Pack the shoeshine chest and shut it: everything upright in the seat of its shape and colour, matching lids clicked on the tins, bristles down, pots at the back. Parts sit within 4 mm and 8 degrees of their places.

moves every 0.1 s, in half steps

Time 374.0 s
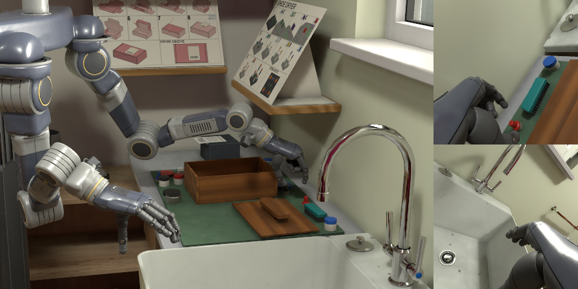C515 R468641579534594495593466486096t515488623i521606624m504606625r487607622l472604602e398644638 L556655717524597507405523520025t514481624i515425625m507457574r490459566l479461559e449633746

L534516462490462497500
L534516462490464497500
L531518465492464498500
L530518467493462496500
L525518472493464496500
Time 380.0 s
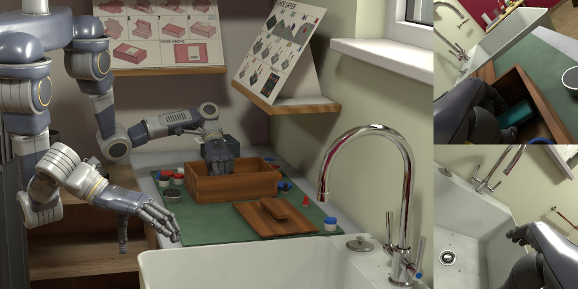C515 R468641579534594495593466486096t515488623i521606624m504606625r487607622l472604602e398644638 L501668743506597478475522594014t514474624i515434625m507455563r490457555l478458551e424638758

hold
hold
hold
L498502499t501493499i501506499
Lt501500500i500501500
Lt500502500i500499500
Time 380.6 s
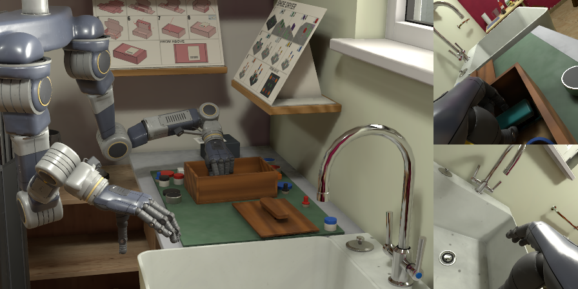C515 R468641579534594495593466486096t515488623i521606624m504606625r487607622l472604602e398644638 L501668743506597478475522594016t515475624i515433625m507455563r490457555l478458551e424638757

Lt500503500i500498500
L498498499t500503500
L498488499i500499500
L498462499m500501502r500501502l500501501
L498434499i500499500m500501505e506486521
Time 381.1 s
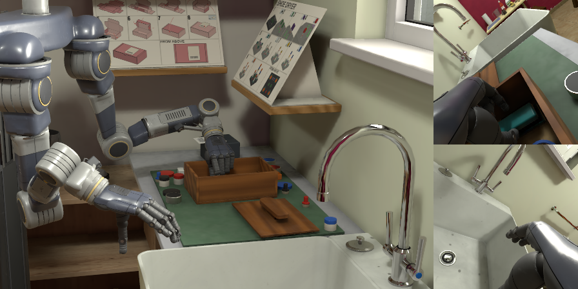C515 R468641579534594495593466486096t515488623i521606624m504606625r487607622l472604602e398644638 L501663743506597478475522594020t515478624i515431625m507455564r490458556l478459551e424637758

L498422499i500498500m500500506r500501505l500501504e511482528
L498426499m499500506r500501504l501503505
L497454497m499500506r500501507l501502506
Lm500501504l501500503
Lm500501503r500501504l500499503
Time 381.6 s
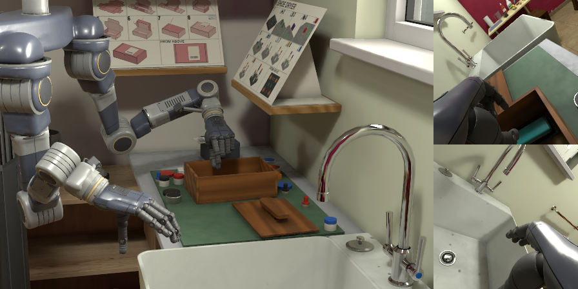C515 R468641579534594495593466486096t515488623i521606624m504606625r487607622l472604602e398644638 L501650743506597479475522594020t515478624i515428625m506456573r490459565l479461558e427634763

L498500499m500500502l500500502
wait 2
Lt500501500i500499500m500500501
Lt500508502i501490502m499499511
Lt500520502i503479502m498487534
Lt500528499i507473499m498457547
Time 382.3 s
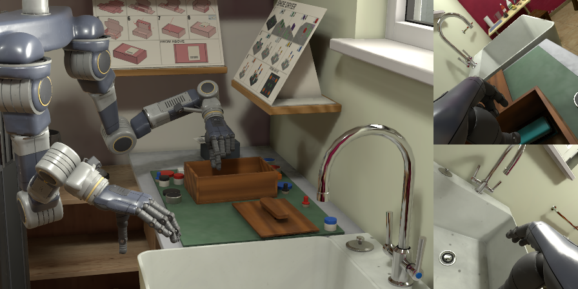C515 R468641579534594495593466486096t515488623i521606624m504606625r487607622l472604602e398644638 L501650743506597478475522594036t514487626i516417628m505455589r490460566l478461559e427634763

Lt501525497i506480498m499443537
Li505487497m502457516
Lm502475501
Lm502490499
hold
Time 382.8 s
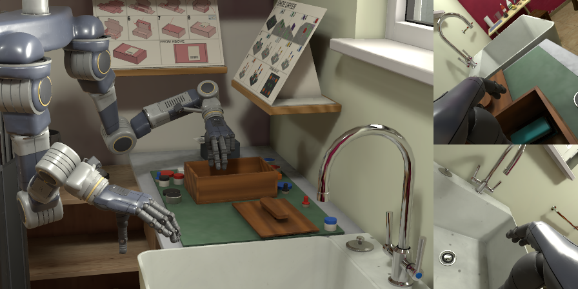C515 R468641579534594495593466486096t515488623i521606624m504606625r487607622l472604602e398644638 L501650743506597478475522594096t515511623i523395624m506396625r490460566l478461559e427634763

Lt500501500m500498500
hold
L498494499t500497501i501507501m500505500
L499476502501498498500t500488501i501515501m500512500
L504460507501494496500t500487501i500514500m500512500
L521464529504484493500t500488500i500511500m500512500
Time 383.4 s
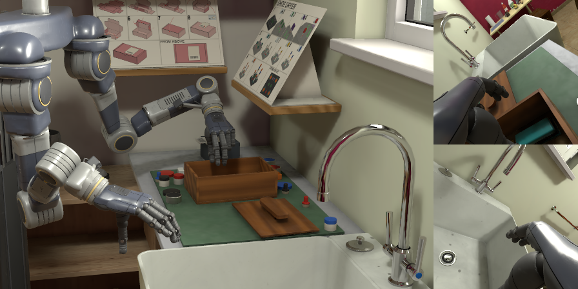C515 R468641579534594495593466486096t515488623i521606624m504606625r487607622l472604602e398644638 L501646744507597479473522594080t515502625i524409625m506404625r490460566l478461559e427633764

L539478553508474488500t500489500i500505500m500512500
L548492570510470486500t500494500i500506500m500505500
L555502576510468486500t500494500i500504500m500505500
L557508577510468486500i500502500m500501500e506486516
L557512577512470487500t500492500i500503500m500505500r500499498l501500499
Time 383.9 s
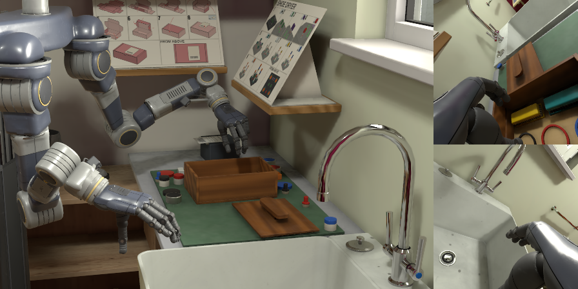C515 R468641579534594495593466486096t515488623i521606624m504606625r487607622l472604602e398644638 L516644763523597491450519585060t515491624i524416625m506415625r490460566l478461559e429630768

L557518577514472487500t500499500i500501500m500501500r499500500l501500500
L557524577514472487500i500499500r500500501
L557530575514472487500i500499500l500500501
L556534573514470489500
L555538570515470490500
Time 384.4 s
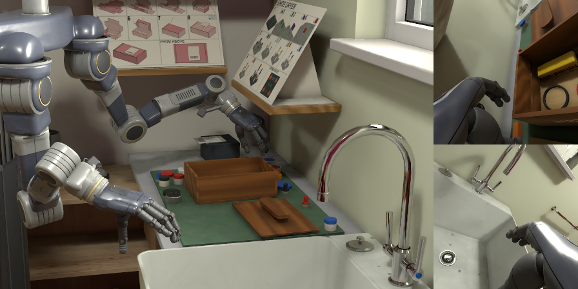C515 R468641579534594495593466486096t515488623i521606624m504606625r487607622l472604602e398644638 L533651785533594510431516570058t515490624i524417625m506416625r490460566l479461560e434627769

L555542570515472490500
L551542563515474492500e522488502
L543542552514474494500
L531536538512478495500
L519528522510484495500
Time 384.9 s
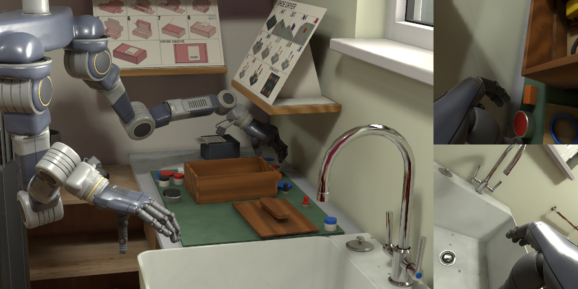C515 R468641579534594495593466486096t515488623i521606624m504606625r487607622l472604602e398644638 L546663802533590530417513554058t515490624i524417625m506416625r490460566l479461560e440624769

L508514509
L500504500
hold
hold
L500512500495500509500t500495500i500505500m500505500
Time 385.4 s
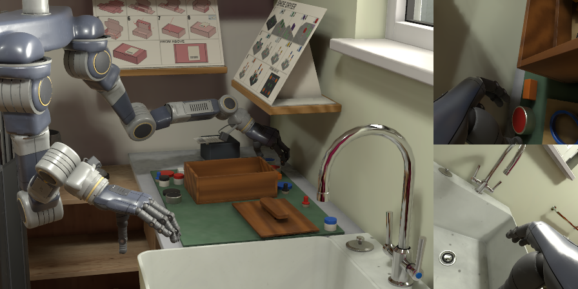C515 R468641579534594495593466486096t515488623i521606624m504606625r487607622l472604602e398644638 L547665803533589532415513551058t515490624i524417625m506416625r490460566l479461560e441625768

L502526501491500516500
L502528501491500516500t500495500i500505500m500505500
L500522500492500512500t500496500i500505500m500505500
L499508498t500496500i500505500m500505500
L497500497t500496500i500505500m500505500
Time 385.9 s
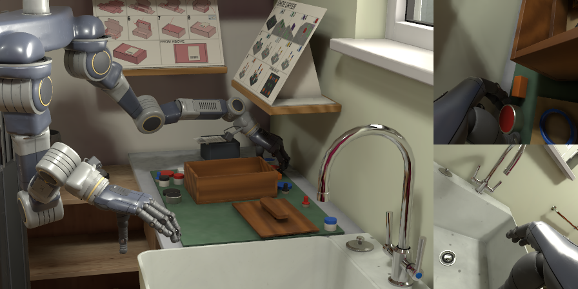C515 R468641579534594495593466486096t515488623i521606624m504606625r487607622l472604602e398644638 L548672803523594527414507550043t515483625i524425625m506425625r490460566l479461560e447620770

L497498497500500500500t500496500i500505500m500505500
L496496499t500501500i499500500m500505500
L493488504501498498500t500496499i500501499m500501499
L484478506499498496500t500490498i500504499m500502499r500500498l500500498
L473470498499498496500t501483497i500507499m500504498r500500497l501500497
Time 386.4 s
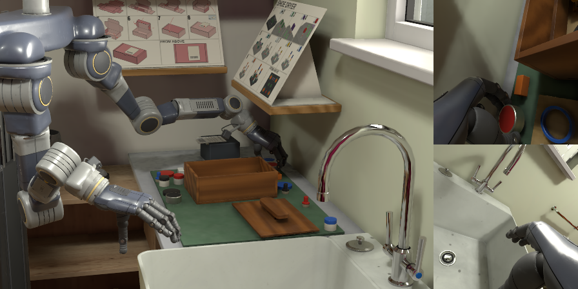C515 R468641579534594495593466486096t515488623i521606624m504606625r487607622l472604602e398644638 L545669804524593526413508549040t515481624i524427625m506427625r490460565l479461559e445621770

L465464492501498496500t501485497m500506498
L457456477501500498500t501486498i499508499m500507498r500500497l501499497
L448448464r500500497
L443442454l500500498
L440442447r500500497l500500498e452526486
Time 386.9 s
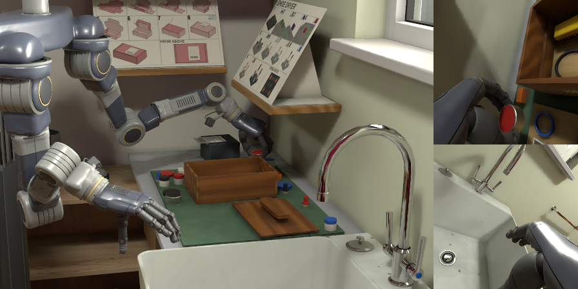C515 R468641579534594495593466486096t515488623i521606624m504606625r487607622l472604602e398644638 L532655796526593527413510549039t515481624i524427625m506427625r491460561l479460555e432629768

L443450444
L450460444499500502500r499500497l500499498
L453472438499500504500
L454482430499502504500
L453492424r500499499l500499498
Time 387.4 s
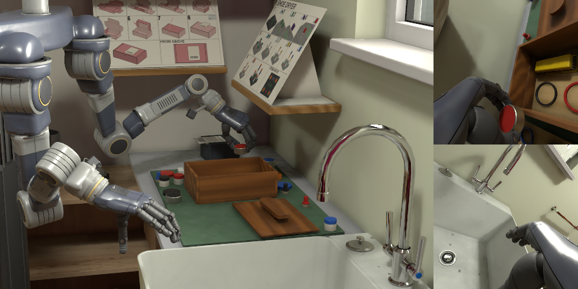C515 R468641579534594495593466486096t515488623i521606624m504606625r487607622l472604602e398644638 L519647779524593527414508550039t515481624i524427625m506427625r490460558l479459552e422636760

L454496422499500502500
L458498429499500502500
L465500440r500498499
L474500455499502502500e484510475
L480500469
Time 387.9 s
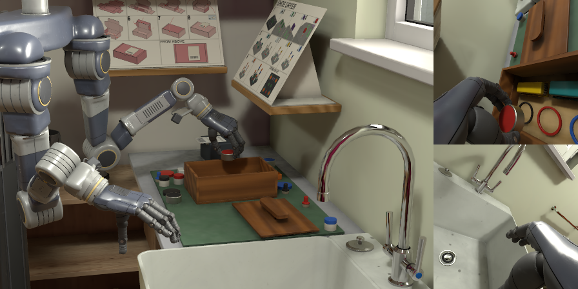C515 R468641579534594495593466486096t515488623i521606624m504606625r487607622l472604602e398644638 L509647763523594527414507550039t515481624i524427625m506427625r490458556l478459551e416643748

L488500484499500502500
hold
hold
hold
hold
L500522500498500501500
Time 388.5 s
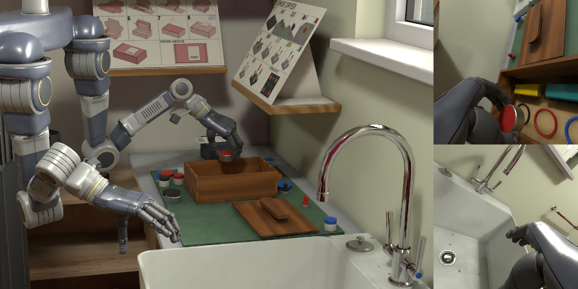C515 R468641579534594495593466486096t515488623i521606624m504606625r487607622l472604602e398644638 L509648762523594526414507550039t515481624i524427625m506427625r490458556l478459551e415643746

L502548501495500503500
L501564498
L498570499
L498562499
L498546499
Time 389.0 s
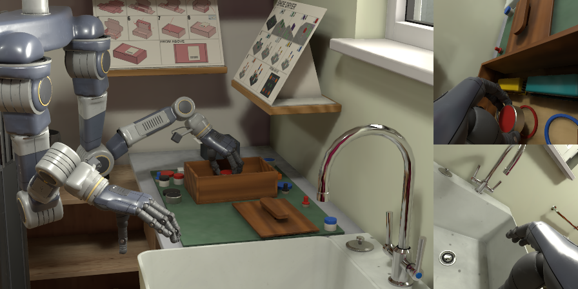C515 R468641579534594495593466486096t515488623i521606624m504606625r487607622l472604602e398644638 L509664762521595524414507550039t515481624i524427625m506427625r490458556l478459551e412646737

L498532499t502485497i499508498
L498520499
L498508499
hold
hold
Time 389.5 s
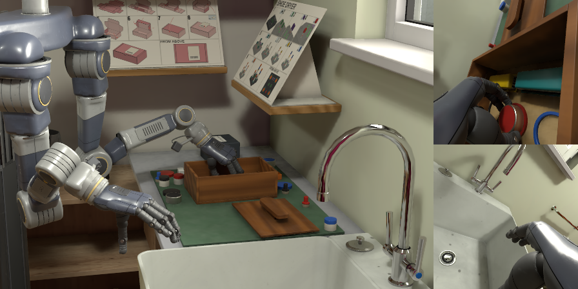C515 R468641579534594495593466486096t515488623i521606624m504606625r487607622l472604602e398644638 L509669762521595524414507550039t516481624i524427625m506427625r490458556l478459551e412646734

L498500499t501489498i499506499m500505499
L498502499t500496500i500502500m500502500
Lt500501500i500499500m500499500
L498500499t500502500i500498500m500498500
L498498499t500503500i500497500m500497500
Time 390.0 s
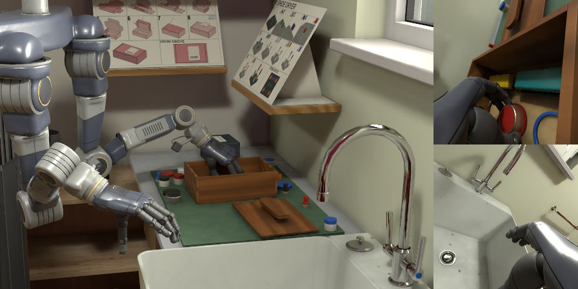C515 R468641579534594495593466486096t515488623i521606624m504606625r487607622l472604602e398644638 L509670761521595524414507550042t515483624i524426625m506426625r490458556l478459551e412646734

L498492499t501504500i500496500m500496500
L498468499t500509500i500492500m500492500r500500503l500500503
L498440501t500506500r500501504l500501503
L500416506501498498500r500500505l501502506
L508406517501496498500m500498500r500501505l500501504e521482573
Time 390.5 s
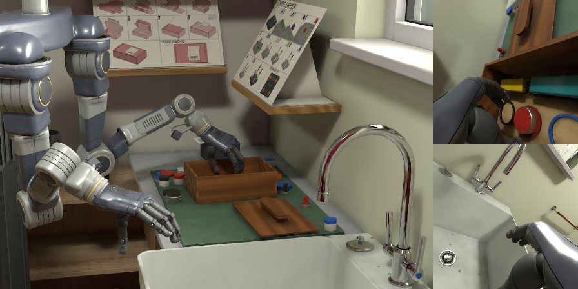C515 R468641579534594495593466486096t515488623i521606624m504606625r487607622l472604602e398644638 L509658762522594525413507549058t516490624i524417625m506417625r490458560l478460554e414645740

L523424542501490496500t499500500r500500503l500500503e528474583
L540450570502484494500r500500502l500500502e530470575
L548478587502482494500r500500502
L548498591504482495500
L548514591504482493500l500500501
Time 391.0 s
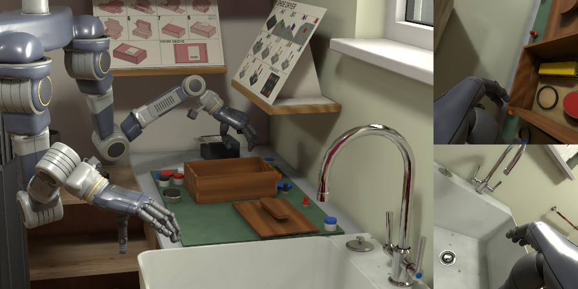C515 R468641579534594495593466486096t515488623i521606624m504606625r487607622l472604602e398644638 L520646781521593529408510537059t515490624i524417625m506416625r490459565l478460558e422637759

L548522591504484493500r500501501
L549528589504484493500
L549532589506484493500
L548536587506484495500l501501501
L546540584506484495500e536468527
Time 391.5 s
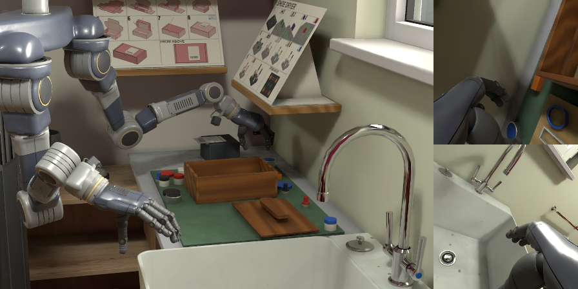C515 R468641579534594495593466486096t515488623i521606624m504606625r487607622l472604602e398644638 L535654806521591535404513523059t515490624i524417625m506416625r490460566l478461559e432630767

L542540579506484493500
L536540571506484495500
L525534551504488495500
L516526532503490497500
L506516514
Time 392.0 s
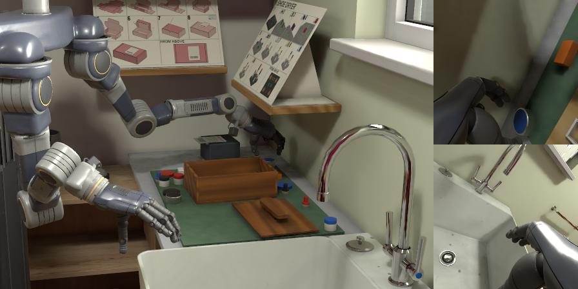C515 R468641579534594495593466486096t515488623i521606624m504606625r487607622l472604602e398644638 L544664823519590540402516510059t515490624i524417625m506416625r490460566l479461560e441623771

L499504502
L496500499502500499500
hold
hold
L498514499494500507500t500496500i500505500m500504500
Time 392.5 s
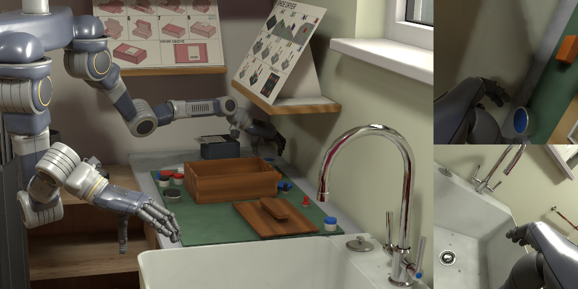C515 R468641579534594495593466486096t515488623i521606624m504606625r487607622l472604602e398644638 L545664824519589541402517510059t515490624i524417625m506416625r490460566l479461560e442623770

L500528500490500514500t500495500m500505500
L502526501490500514500t500495500i500505500m500505500
L500520500490500512500t500496500i500505500m500505500
L498512499t500496500i500505500m500505500
L498502499499500502500t500496500i500505500m500505500
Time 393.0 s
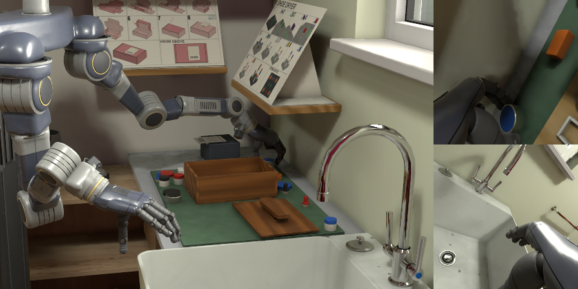C515 R468641579534594495593466486096t515488623i521606624m504606625r487607622l472604602e398644638 L545671824510594534401507509044t515484624i524425625m506424625r490460566l479461560e448617772

Lt500496500i500505500m500505500
L497494495t500501500i499500500m500505500
L488480484500492500500t500499500i499501500m500501500
L477464470500482500500t501492499i499503500m500502499r500500499l500499499
L462456451500476500500t501486498i500506499m500504498r500500497l500500497
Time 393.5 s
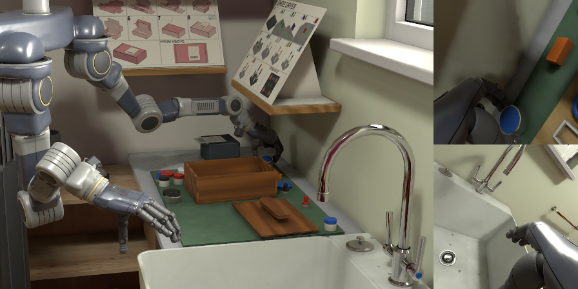C515 R468641579534594494593466486096t515488623i521606624m504606625r487607622l472604602e398644638 L543668821507594534400506503041t515483625i523427626m506428626r490460566l479461560e444620771

L450456435500470500500t501484497i500507498m500506498l501500497
L443456425500466500500i499508498r500500497l501500497
L440456420500466500500t501485497i499509498m500507498r500500497l501499497
L439458418499466502500e469538458
L436460419499466502500r500500497l500500498e476530462
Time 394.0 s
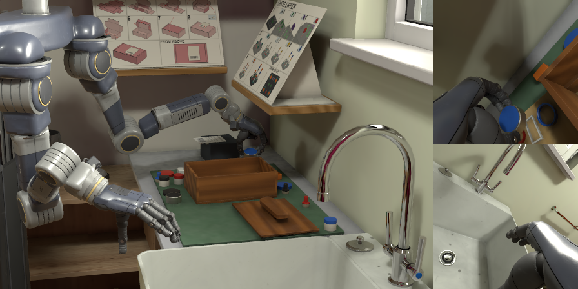C515 R468641579534594495593466486096t515488623i521606624m504606625r487607622l472604602e398644638 L527656801497594535404507473038t515481624i524427625m506428625r490460561l479460555e432634760

L436462419499466502500l500500498
L437464417499468502500r500499497l500500498
L435466415499468502500
L435470415499466502500
L435474415499466502500r499499498l500499499
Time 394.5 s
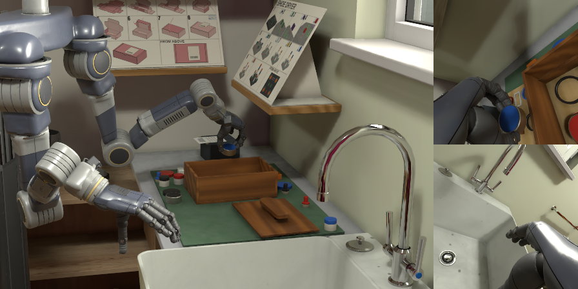C515 R468641579534594495593466486096t515488623i521606624m504606625r487607622l472604602e398644638 L509647779487594532418508444038t515481624i524427625m506428625r491459558l479460552e428641749

L435478415499466502500
L438488419499464502500e507504483
L443498425499466504500r500498499l500499499
L458512444499472504500
L475526466499480502500
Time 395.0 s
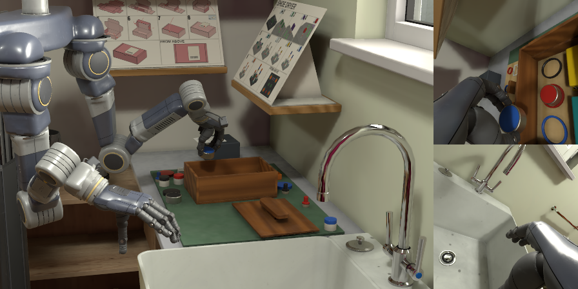C515 R468641579534594495593466486096t515488623i521606624m504606625r487607622l472604602e398644638 L493645759478594526439508421038t515481624i524427625m506428625r490457556l478458551e427643742

L488522484499490502500
hold
hold
hold
hold
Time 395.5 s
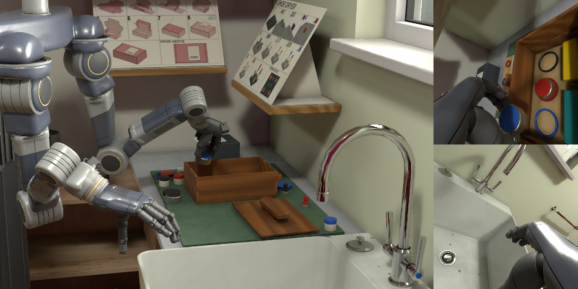C515 R468641579534594495593466486096t515488623i521606624m504606625r487607622l472604602e398644638 L492647757476594525443507418038t515481624i524427625m506428625r490457556l478458551e426644740

L498518499495500496500
L500538500492500491500
L498558499
L498570499499500498500
L498562499
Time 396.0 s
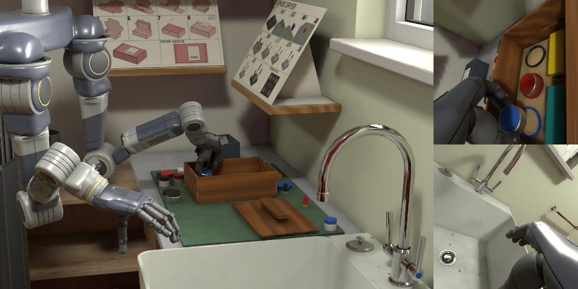C515 R468641579534594495593466486096t515488623i521606624m504606625r487607622l472604602e398644638 L492661756479595521443506418038t515481624i524427625m506428625r490457556l478458551e418646733

L498546499
L498532499
L498520501
L498508501
hold
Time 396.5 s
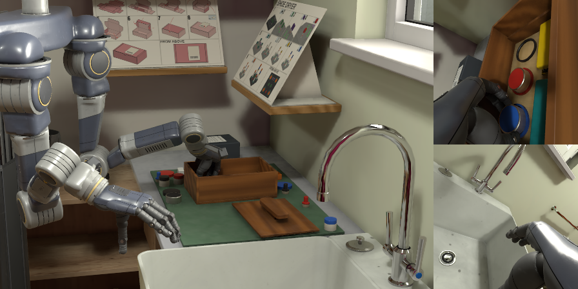C515 R468641579534594495593466486096t515488623i521606624m504606625r487607622l472604602e398644638 L492668757479595521443506418038t515481624i524427625m506428625r490457556l478458551e413647729

L498500499
hold
hold
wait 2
L499500502
hold
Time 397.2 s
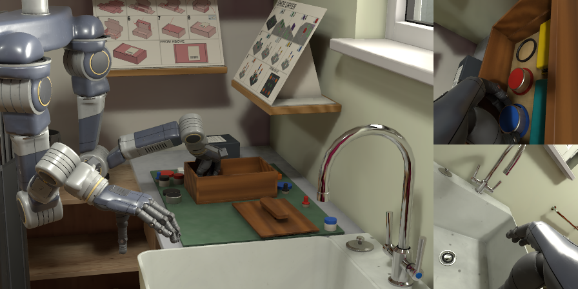C515 R468641579534594495593466486096t515488623i521606624m504606625r487607622l472604602e398644638 L492668757479595521443506418038t515481624i524428625m506428625r490457556l478458551e413647729

hold
L498500499
hold
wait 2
Le499500489
hold
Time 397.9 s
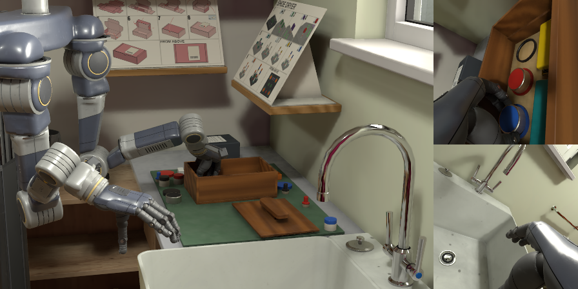C515 R468641579534594495593466486096t515488623i521606624m504606625r487607622l472604602e398644638 L492668757479596521443506418038t515481624i524428625m506428625r490457556l478458551e413647728

hold
Le501502490
hold
hold
L498502501t501491499i499505499m500504499e499500489
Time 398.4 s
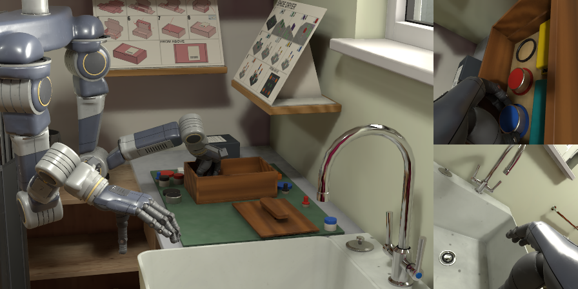C515 R468641579534594495593466486096t515488623i521606624m504606625r487607622l472604602e398644638 L492668757479596521443506418038t515481624i524428625m506428625r490457556l478458551e413647726

Lt500498500i500501500m500501500
Lt500501500i500499500m500499500
Lt500502500i500497500m500497500
L498498499t500503500i500496500m500496500
L498490499t500506500i500494500m500493500r500501501l500501501
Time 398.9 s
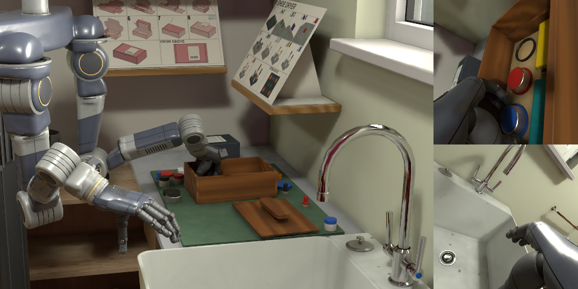C515 R468641579534594495593466486096t515488623i521606624m504606625r487607622l472604602e398644638 L492668757479595521443506418045t515484624i524424625m506424625r490457556l478458551e413647725

L498468501i500493500m500492500r500501502
L499446502r500502506l500501504
L498424499r500501504
L490412497499498498500r500501506l501501506
L463422491492496491500r500501505
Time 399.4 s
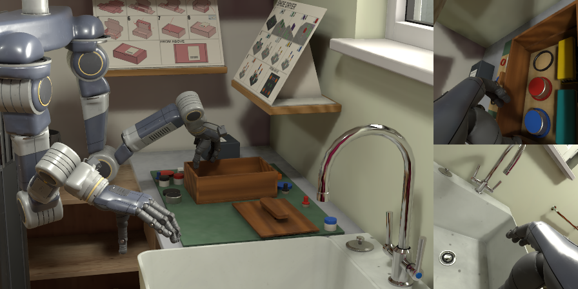C515 R468641579534594495593466486096t515488623i521606624m504606625r487607622l472604602e398644638 L491650756481596520444506418057t514489624i524418625m506417625r490459563l478460557e420646727

L430444482484494483500l501501504
L409476476481492480500
L405504476481490480500r500500501
L420540481485492481500
L442566485488492484500
